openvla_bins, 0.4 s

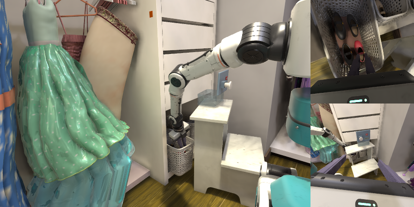R 736 -123 674, -61 22 76, 78 0 63, 128. L 179 275 1139, 25 77 59, 76 -53 37, 18. Camera 844, -5 -96 -28

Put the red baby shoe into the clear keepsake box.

128 128 128 128 128 128 255 129 133 128 126 124 127 36
